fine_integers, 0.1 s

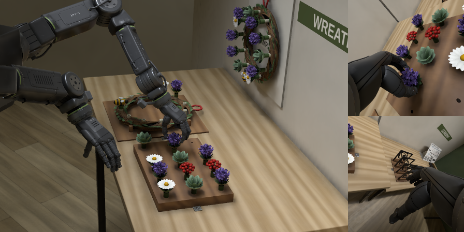R 499 -33 207, -1 0 -100, 100 -7 -1, 81, tips 13 -10 103, 18 89 104, 3 90 105, -11 90 102, -24 88 86. L 501 400 68, 0 0 -100, -100 -9 0, 42, tips 13 -11 105, 20 -66 105, 5 -66 105, -8 -33 54, -18 -33 49. Base. Camera 1197 -1110 957, -38 82 -44, 90 43 3
49893,-3286,20725,-22990,-21401,109,8060,1253,-1037,10329,1775,8900,10427,331,8963,10528,-1055,8991,10218,-2367,8785,8576,50117,39972,6815,23128,-21194,5,4174,1333,-1144,10460,1954,-6605,10525,485,-6552,10505,-796,-3345,5395,-1773,-3283,4880,0,0,0

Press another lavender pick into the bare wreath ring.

49877,-3302,20730,-22990,-21400,103,8060,1252,-1034,10330,1776,8898,10428,330,8961,10529,-1056,8989,10218,-2367,8783,8577,49334,40695,10197,23113,-21195,2,2611,1726,-5687,8463,1754,-4070,9825,456,-4182,9581,-799,-3343,5276,-1706,-3282,4770,5,12,-2
